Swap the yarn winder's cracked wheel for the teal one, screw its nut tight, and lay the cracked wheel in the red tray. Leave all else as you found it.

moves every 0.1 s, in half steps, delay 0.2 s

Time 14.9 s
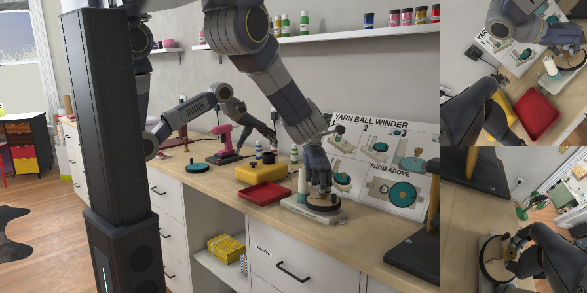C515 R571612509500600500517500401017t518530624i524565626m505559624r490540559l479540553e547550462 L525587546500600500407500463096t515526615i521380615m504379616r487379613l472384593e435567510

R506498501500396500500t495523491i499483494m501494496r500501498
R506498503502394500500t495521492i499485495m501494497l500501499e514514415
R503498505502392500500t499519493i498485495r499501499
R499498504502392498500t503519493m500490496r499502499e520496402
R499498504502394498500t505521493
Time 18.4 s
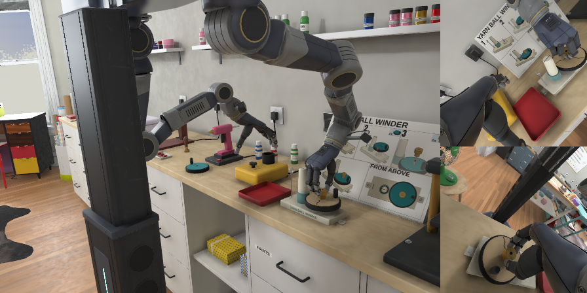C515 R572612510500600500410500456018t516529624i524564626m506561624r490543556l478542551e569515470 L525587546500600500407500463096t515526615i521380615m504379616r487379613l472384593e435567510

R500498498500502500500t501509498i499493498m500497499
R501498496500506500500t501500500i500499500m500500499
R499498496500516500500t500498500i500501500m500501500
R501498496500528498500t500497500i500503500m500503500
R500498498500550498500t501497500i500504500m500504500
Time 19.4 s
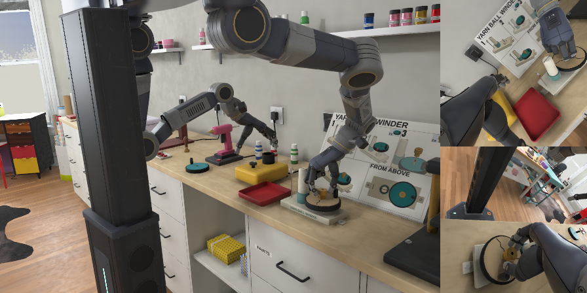C515 R572612509501600499401501515032t515523624i524570626m506569625r490542558l478540552e577514453 L525587546500600500407500463096t515526615i521380615m504379616r487379613l472384593e435567510

R496498501502606500500r500499505l500500502
R498498502500606500500
R496498501500594500500r500500502l500500502
R496498499502570498500r500500501
R496498501502552498500l501500502
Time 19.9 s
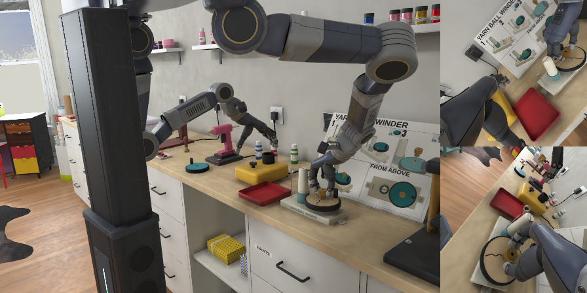C515 R572612509499600499470501595034t515522624i523571626m506571626r490540565l478539557e582504432 L525587546500600500407500463096t515526615i521380615m504379616r487379613l472384593e435567510

R498498502500548500500
R500498502500554500500e499482536
R500498502502574498500e497512518
R498500498500594498500e494548497
R496500497498604500500t500501500e486598469
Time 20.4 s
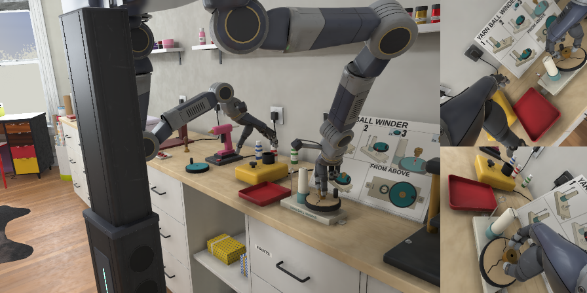C515 R572611510499600501526500597034t515522624i523571626m506571626r490540566l479539559e582499441 L525587546500600500407500463096t515526615i521380615m504379616r487379613l472384593e435567510

R496500497498606500500e469632462
R498500498498606500500
R500500498498606500500
R498500502500606500500e455576557
R498500502500606498500
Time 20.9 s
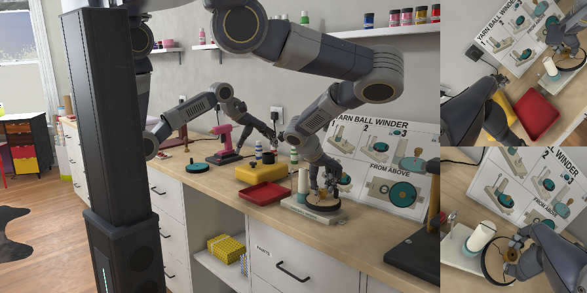C515 R572611509499600500591500541033t515523624i523571626m506571626r490540566l479539559e577522436 L525587546500600500407500463096t515526615i521380615m504379616r487379613l472384593e435567510

R498500502500606498500e453550568
R498500498500608500500
R500498498498606500500e459524566
R498500498498604500500
R498498500500604498500e471502558
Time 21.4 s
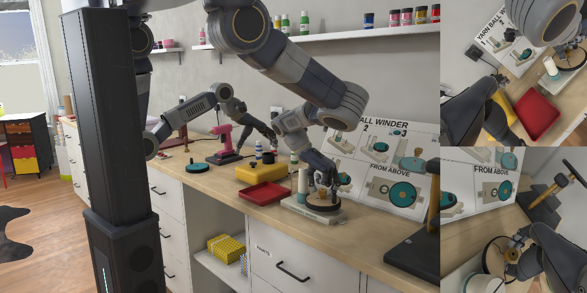C515 R572611509499600501576501435033t515523624i523571626m506571626r490540566l479539559e562539455 L525587546500600500407500463096t515526615i521380615m504379616r487379613l472384593e435567510

R498500498500598500500
R500498498500570500500
R498498498500540500500
R498498498500528500500
R500498498500528498500
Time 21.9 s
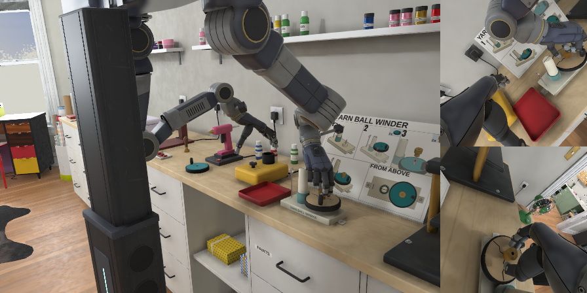C515 R572611509500600500504500400033t515523624i523571626m506571626r490540566l479539559e557539466 L525587546500600500407500463096t515526615i521380615m504379616r487379613l472384593e435567510

R500498500502528498500e490504508
R500498500502528500500e471520511
R498500498500526500500e455530514
R497502495500518500500e465522514
hold
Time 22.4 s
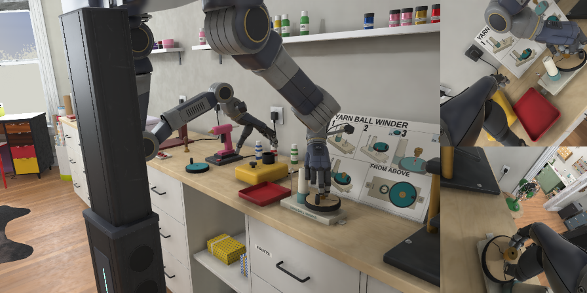C515 R572611510500600500477500403033t515523624i523571626m506571626r490540566l479539559e551543468 L525587546500600500407500463096t515526615i521380615m504379616r487379613l472384593e435567510

R498498498500502498500
hold
Rt500501500i500497500m500498500
R498500500500498500500t500505500i500494500m500494500
R498498500500496500500i500494500
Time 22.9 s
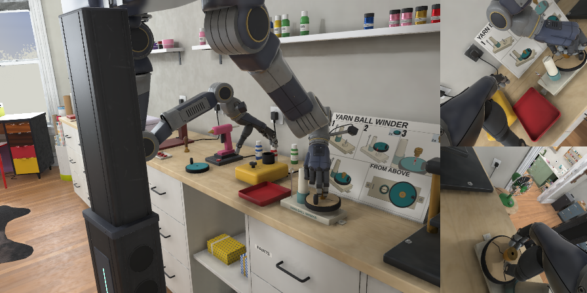C515 R572611509500600500471500404033t515523624i523571626m506571626r490540566l479539559e549544469 L525587546500600500407500463096t515526615i521380615m504379616r487379613l472384593e435567510

R498498500500494500500t500504500i500494500m500494500
R498498498500492500500t500504500i500498499
R498498498500486500500t500504500m500499499
R498498500500476500500t500504499i500495499m500497499
R500498500500450498500t500510497i499491498m500494497r500500497l500500498
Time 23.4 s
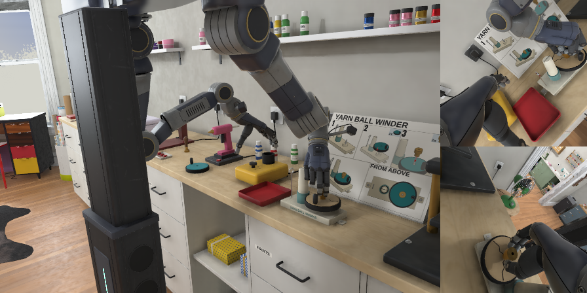C515 R572611509500600500475500403023t515528624i524565626m506565626r490540566l479539559e549544469 L525587546500600500407500463096t515526615i521380615m504379616r487379613l472384593e435567510

R500498498500416498500t501516495i498488497m500491496
R500498498500398500500i498489497r500500497l501500497
R500498500500394500500t502516495m500491497r500500497l501501497e510522437
R500498500500394500500r500500497
R500498500500394500500r500500497l500500498e514516417
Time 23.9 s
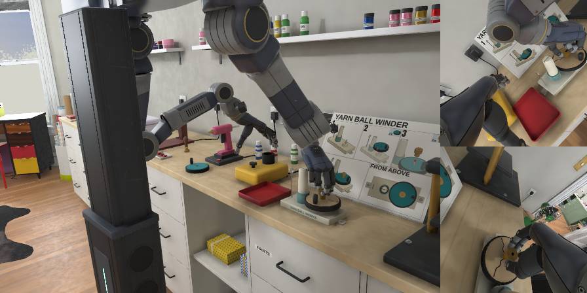C515 R572612509500600500543500410020t515529624i524564626m506564625r490540563l479539557e549551457 L525587546500600500407500463096t515526615i521380615m504379616r487379613l472384593e435567510

R500498500500396500500r500500497l500500498e517508410
R500498500500396500500e520498404
R500498502500394500500t502518495m500493497r500501497l500501498e528484404
R500498502500394500500e540464406
R498498500502394500500e551444414
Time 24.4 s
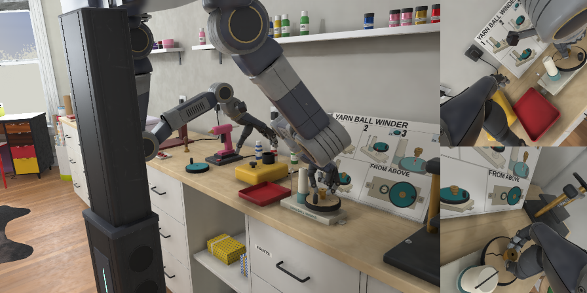C515 R572611509500600500598500480019t515528624i524563625m506562625r490540559l479540553e552553437 L525587546500600500407500463096t515526615i521380615m504379616r487379613l472384593e435567510

R498498500502394500500r499501499l500501499
R498498500500394500500e572402453
R498500500500394500500
R496500499500400502500r500501499
R496500499500408502500
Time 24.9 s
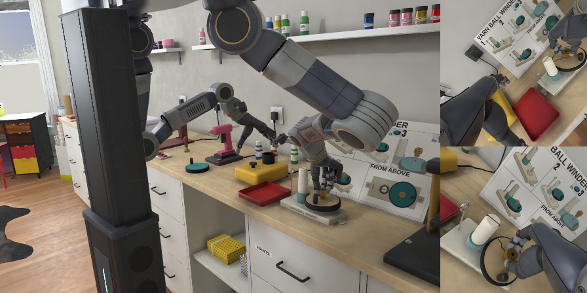C515 R572611509500600500568500573019t515529624i524563626m506563625r490542557l478541551e567535416 L525587546500600500407500463096t515526615i521380615m504379616r487379613l472384593e435567511

R498500502500422502500
R501496504502446500500
R501496504502464500500e504446574
R499496504500468500500e499476547
R500498502498468500500e498492530
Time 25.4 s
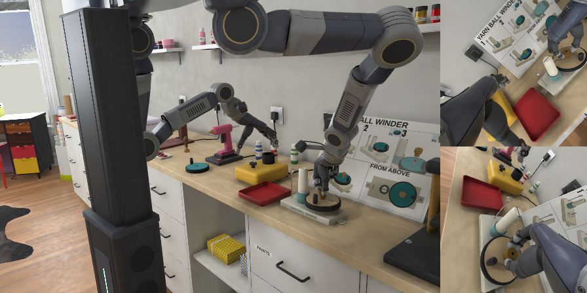C515 R572611509500600500493500600019t516530624i524564626m506563625r490542556l478541551e583498438 L525587546500600500407500463096t515526615i521380615m504379616r487379613l472384593e435567510

R500498502500468500500
R500498502500468500500e498502520
R497496504500450500500 Le502498500
R497496504500418500500t500513496i498491497m500493498r500501500e492522529
R497498506502398500500t499512496m500494498e489552528
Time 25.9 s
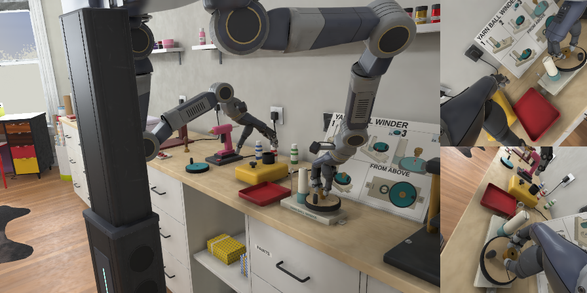C515 R572611509500600500461500592019t516530624i524564626m506563625r490542556l478541551e582497444 L525587546500600500407500463096t515526615i521380615m504379616r487379613l472384593e435567510

R498496502500396500500t499515495e483564535
R498496502500394498500t499517495e475568546
R498498502500394498500i499490497m500494497e467562569
R498498500500394500500m500493497
R498498502500394500500t499516495e450528594
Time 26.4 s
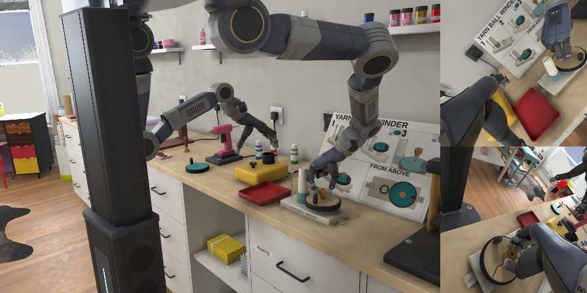C515 R572611509500600500402500520019t517529624i524564626m506563625r490543556l478541551e577512456 L525587546500600500407500463096t515526615i521380615m504379616r487379613l472384593e435567510

R498496502500422500500
R498498500500468500500
R498498500500494500500
hold
Rt499515495
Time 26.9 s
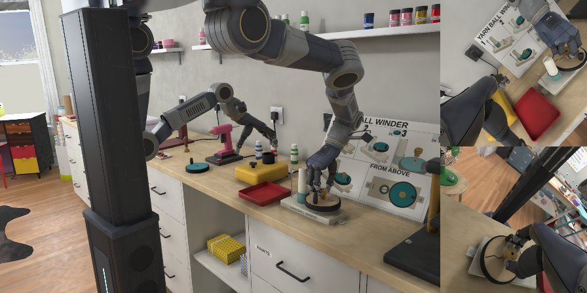C515 R572611509500600500410500456019t516530624i525563626m506563625r490543556l478541551e570516469 L525587546500600500407500463096t515526615i521380615m504379616r487379613l472384593e435567510

R498498500500502500500t500507498i499495499m500496499
R498498500500506500500t500499500i500501500m500501500
R498496500500516498500t500498500i500502500m500502500
R498498500500528498500t500497500i500503500m500503500
R498498500500554500500t500497500i500503500m500503500
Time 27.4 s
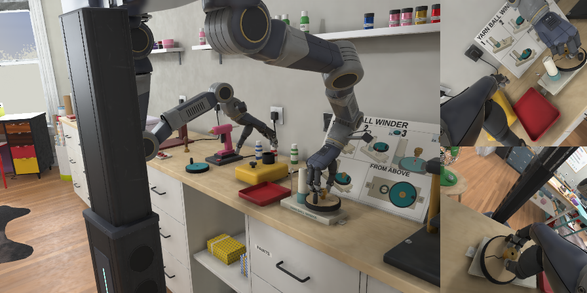C515 R572611509500600500409500459021t516528624i525565626m506565626r490543556l478541551e570515468 L525587546500600500407500463096t515526615i521380615m504379616r487379613l472384593e435567510

R496500497500584500500t500496500i499506500m500505500r500499502l500499501
R498498498502600500500i499504499r500497504l501497503
R498498498502604500500t499497500r500498507l501498505
R496498497500606500500
R496498497500608500500r500500504l500500502
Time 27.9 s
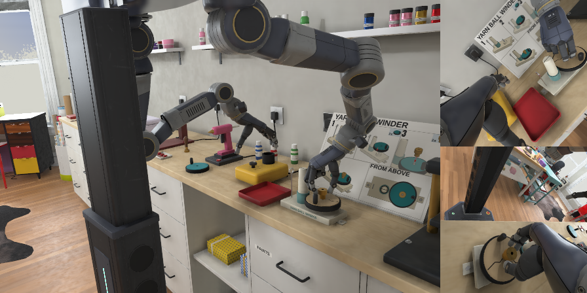C515 R572611510500600500404501527032t516524624i524571625m506570626r490541559l479539553e579514446 L525587546500600500407500463096t515526615i521380615m504379616r487379613l472384593e435567510

R496498499502606498500r500500502l500500502
R496498501502606498500r500500502
R496498501502592500500r500500502l500500502
R496498499502568500500l500500502
R496500499500554500500
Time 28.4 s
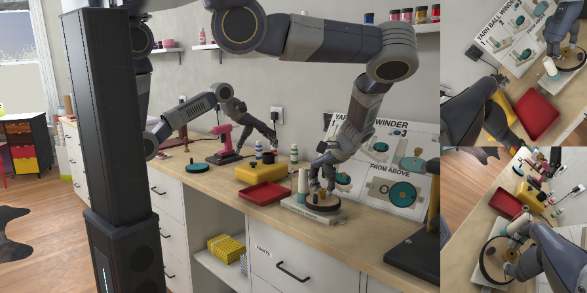C515 R572611509500600499472500596033t515523624i524571625m506571626r490541565l479539558e582504432 L525587546500600500407500463096t515526615i521380615m504379616r487379613l472384593e435567510

R498498502500550500500e501468549
R498498502500558498500e499484538
R498498500500580498500e497516518
R498500498500596498500e494558489
R497500495498602500500e483606462
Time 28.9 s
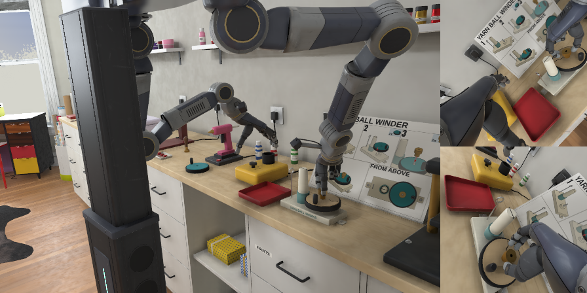C515 R572611510499600501522500598034t515523624i524571625m506571626r490541566l478539559e583497440 L525587546500600500407500463096t515526615i521380615m504379616r487379613l472384593e435567510

R496502497498604502500e468632465
R500500498498606500500
R500500500498606498500e455592542
R497500504500606498500e454572561
R498500502500606500500
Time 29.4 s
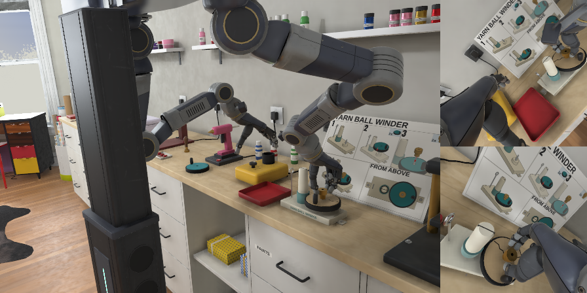C515 R572611509499600500596501527034t515522624i524571625m506571626r490541566l478539559e574527439 L525587546500600500407500463096t515526615i521380615m504379616r487379613l472384593e435567510

R498500500500606500500e453548566
R498500498498606498500
R498498500498606498500e459522568
R498500498500606500500
R500498500500604500500
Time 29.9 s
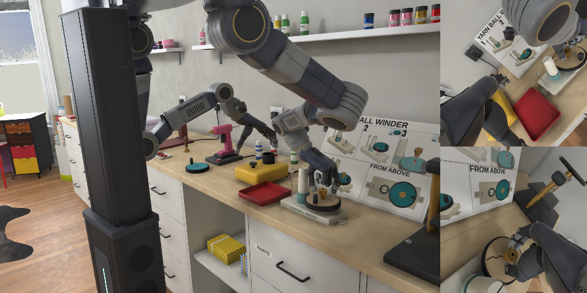C515 R572611509500600500574500432034t515522624i524571625m506571626r490541566l478539559e562539456 L525587546500600500407500463096t515526615i521380615m504379616r487379613l472384593e435567510

R498500498500592500500e479494545
R498498498500562500500
R498498498500538500500
R498500498500528500500
R500498500502528498500
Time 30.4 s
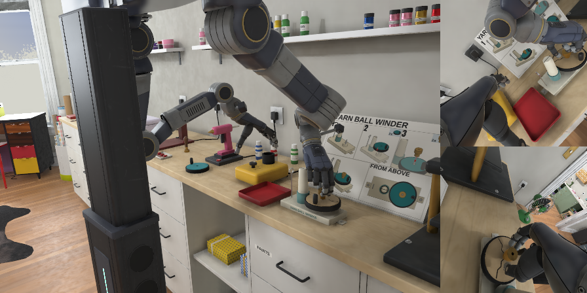C515 R572611509500600500502500400034t515522624i524571625m506571626r490541566l478539559e557539466 L525587546500600500407500463096t515526615i521380615m504379616r487379613l472384593e435567510

R500496502502528498500e482512509
R500498500500528500500e463528511
R497500495500526500500e456532516
R497500495500516500500
hold
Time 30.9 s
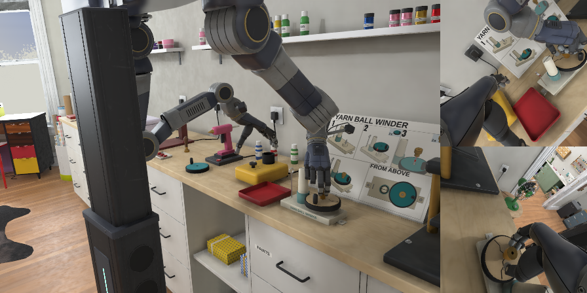C515 R572611510500600500475500403034t515522624i524571625m506571626r490541566l478539559e550544468 L525587546500600500407500463096t515526615i521380615m504379616r487379613l472384593e435567510

Rm501501500
hold
Rt500503500i500497500m500496500
R498498500500498498500t500509501i500491501m500495500
R498498500500496500500t500504501m500495500
R498498498500494500500t500504500i499495500m500495500
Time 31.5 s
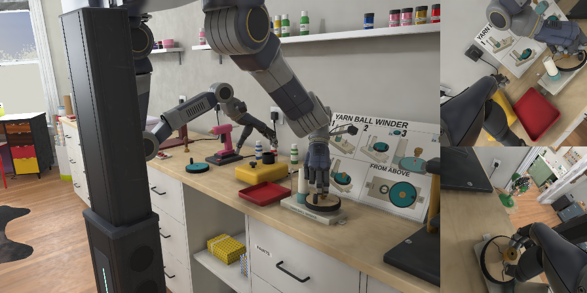C515 R572611509500600500471500404031t515524624i524570625m506569625r490541566l478539559e549544469 L525587546500600500407500463096t515526615i521380615m504379616r487379613l472384593e435567510

R498498498500490500500t500502499m500499499
R498500500500482500500t501509497i499495498m500496498r500500499l501500499
R500500500500470500500t501513497i499493498m500495498r500500497l501500497
R500498500500440500500
R500498498500410498500m500494498r500500497
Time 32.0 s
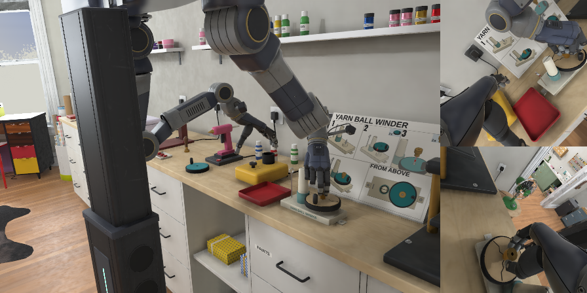C515 R572611509500600500483500402021t515529624i524565626m506566625r490541565l479539559e549545468 L525587546500600500407500463096t515526615i521380615m504379616r487379613l472384593e435567510

R498498498500396498500t500510497r500500497l501501498
R498498498500394500500t500512496i499494498m500493497l501501498
R498498498500396500500t500514496i499493498m499492497r500500497l500501498
R498498498500396500500t500516495i499493498r500500497l500500498e514514415
R498498498500394500500l500500498
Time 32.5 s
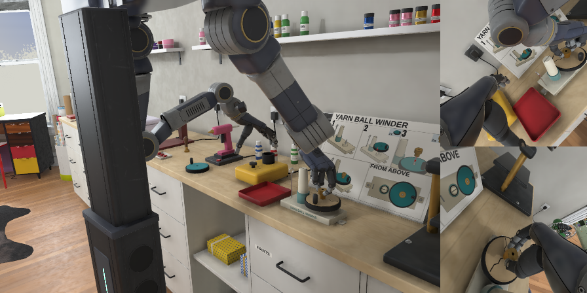C515 R572611509500600500566500424019t515530624i524563625m506565625r490541561l479540555e549552451 L525587546500600500407500463096t515526615i521380615m504379616r487379613l472384593e435567510

R500498498500394500500r500501497l500501498e522494404
R500498498500394500500e534476405
R500498498500394498500
R500498498500394500500r499501499l500501499e554438419
R502498498500394500500
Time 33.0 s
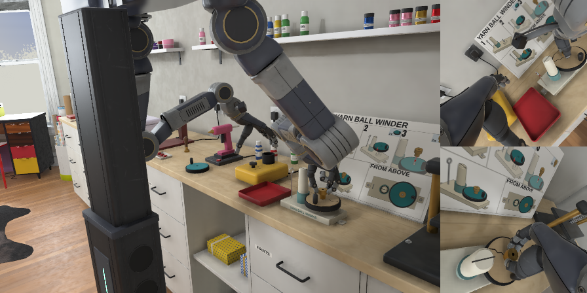C515 R572611510500600500599500516019t515530624i524562625m505564625r490541557l479541552e556549425 L525587546500600500407500463096t515526615i521380615m504379616r487379613l472384593e435567510

R502498498500394500500e577394460 L498500500
R500498498500396502500e587368500
R500500500500404502500
R500500500502412502500
R502498500502430500500t499515495m501492497r500501499
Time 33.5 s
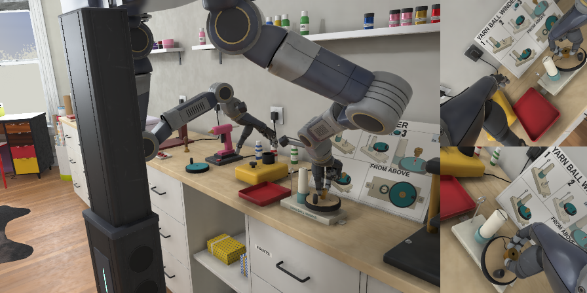C515 R571611509500600499538501592018t515531624i524563625m505565625r490542556l478542551e577519419 L525587546500600500407500463096t515526615i521380615m504379616r487379613l472384593e435567510

R507494505502454500500
R505494507500468500500e505448572
R503496507500472500500 Le504502501
R503496505500472500500e498492524
R503496505500472500500t500512496i499495498m500493497 Le500494500
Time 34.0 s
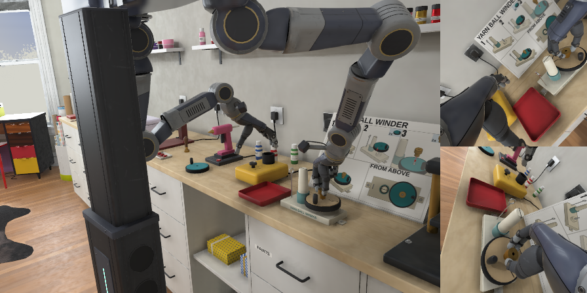C515 R571611509500600500487500599018t515530624i524562625m506565625r490543556l478542551e583496440 L525587546500600500407500463096t515526615i521380615m504379616r487379613l472384593e435568510

R503496505500474500500t499510497i499496499m500494498
R503496507500466498500t500512497i499494499m500492498e498504520
R501496506502436498500t500514496i499493498m499492497e496516524
R501494506502408500500t499515496m499492497e492536531
R501496506500396500500t499516495e487558538
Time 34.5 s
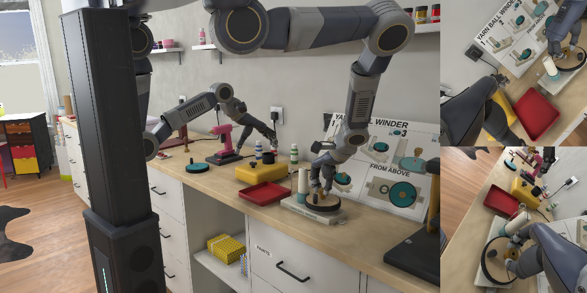C515 R572611509500600499461500592019t515530624i524563625m507565625r490543556l478542551e582496443 L525587546500600500407500463096t515526615i521380615m504379616r487379613l472384593e435567510

R500496508500394500500e477566545
R499496508500394498500e470570560
R499496506500394498500e462552582
R497496506500394500500
R497496506500404500500e453526585
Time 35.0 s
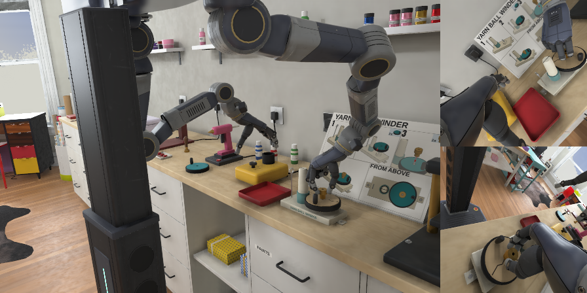C515 R572611509500600500402500520018t515530624i524562625m506565625r490543556l478542551e578510453 L525587546500600500407500463096t515526615i521380615m504379616r487379613l472384593e435567510

R495496505500444500500
hold
hold
R495496503500504500500t500510497i499496499m500494498
R495496503500510500500t500503499i500499499m500498499
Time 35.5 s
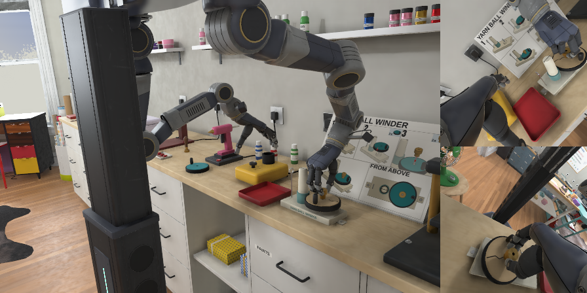C515 R573611509500600500410500456018t515530624i524562625m506565625r490543556l478542551e570515468 L525587546500600500407500463096t515526615i521380615m504379616r487379613l472384593e435567510

R495496503502520500500t500499500i500501500m500501500
R495496503502536500500t500498500i500502500m500502500
R496498501500566498500t500497500i500503500m500503500
R498498500500592498500t500496500i500505500m500504500r500500501
R498498498502604500500t500495500i499506500r500499502l500500503
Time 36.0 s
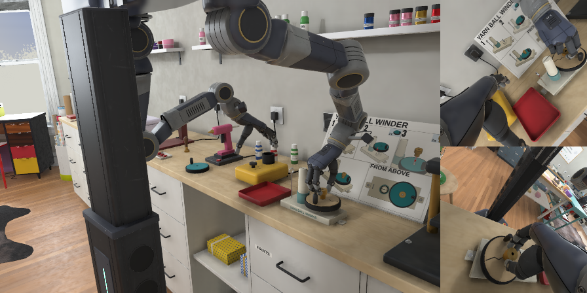C515 R572611509500600500404500471023t515528624i525564625m506567625r490543556l478542551e572515465 L525587546500600500407500463096t515526615i521380615m504379616r487379613l472384593e435567510

R498498498502606500500r500498506l500499504
R498498500502606500500i499502500r500499504l501498506
R498498500500606500500l500499503
R496498499500606500500r500498503
R496498499502602500500r500498503l500500502
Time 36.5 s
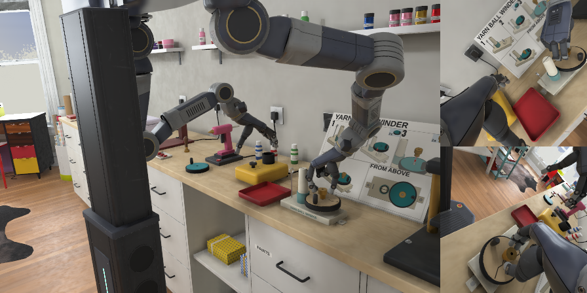C515 R572611509500600499428501569033t514523624i524571625m506571625r490541561l478540556e581511433 L525587546500600500407500463096t515526615i521380615m504379616r487379613l472384593e435567510

R496500499502584498500r500499503
R498500500500562498500r500500502
R498498502500552500500
R497498504502552500500r500501502l501499501e500474543
R500498502502568498500e497504526
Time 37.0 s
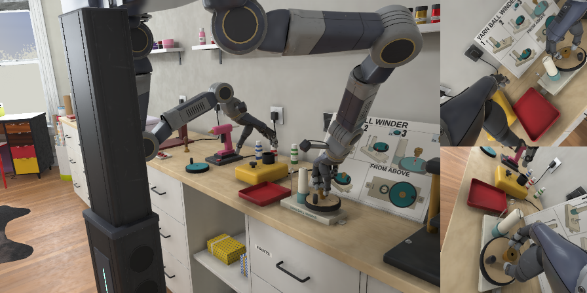C515 R572611509499600500499500600034t514522624i524571625m506571625r490539565l478540558e583497438 L525587546500600500407500463096t515526615i521380615m504379616r487379613l472384593e435567510

R500498498500590498500e495538503
R498500498498602500500t501501500e490582476
R497502495498606500500e476622465
R497500495498606500500
R498500500498606500500
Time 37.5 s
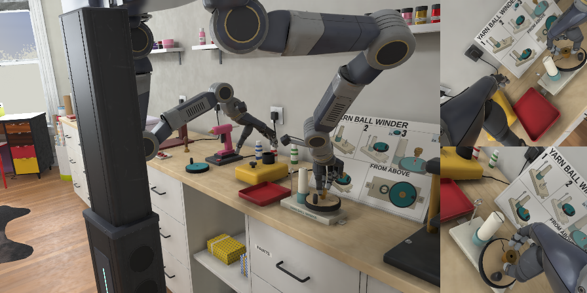C515 R572611510500600501563499577034t514522624i524571625m506571625r490540566l479539559e582505438 L525587546500600500407500463096t515526615i521380615m504379616r487379613l472384593e435567510

R499500504498606500500e459578553
R498500502500606500500
R498498502500606498500e453554564
R498500500498606498500
R498500500500606500500e457530565
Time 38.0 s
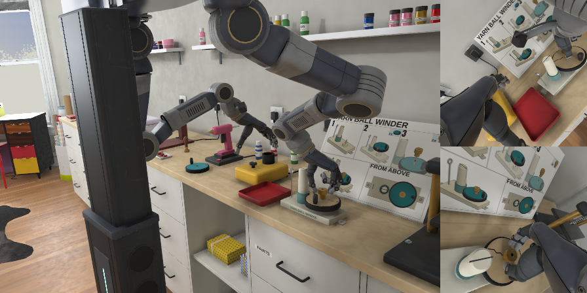C515 R572611509499600501597501477033t515523624i524571625m506571625r490540566l479539559e569533448 L525587546500600500407500463096t515526615i521380615m504379616r487379613l472384593e435567510

R498500498500606500500
R500498498500606500500
R498500498500602500500e474500550
R498500498500578500500
R500498500500548500500
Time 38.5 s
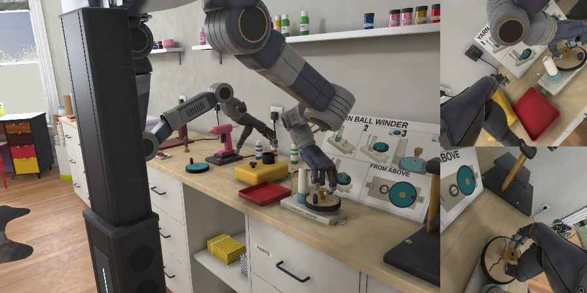C515 R572611509499600500531501405033t515523624i524571625m506571625r490540566l479539559e559538463 L525587546500600500407500463096t515526615i521380615m504379616r487379613l472384593e435567510

R498498498500532500500
R498498500500528498500
R500498500500526498500e484512509
R500498500502526500500e466528510
R500498500500528500500e451532513
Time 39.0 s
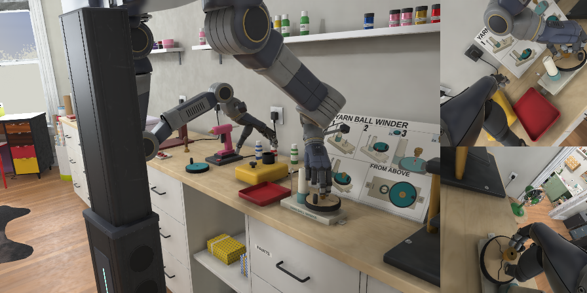C515 R572611509500600500491500400033t515523624i524571625m506571625r490540566l479539559e557538467 L525587546500600500407500463096t515526615i521380615m504379616r487379613l472384593e435567510

R499500496498522500500e459522515
hold
R498498498500502498500
hold
hold
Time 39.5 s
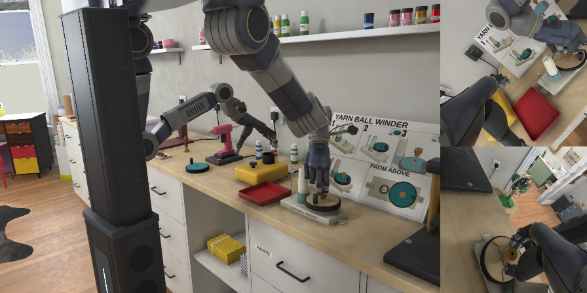C515 R572611509500600500471500404033t515523624i524571625m506571625r490540566l479539559e549544469 L525587546500600500407500463096t515526615i521380615m504379616r487379613l472384593e435567510

R498500500502498500500t500504500i500495500m501495500
R498500500502496500500
R498498500500494500500t500504500i500495500m500495500
R498498498500490500500t500503500i500495500m500495500
R498498498500482500500t500503500m500499500
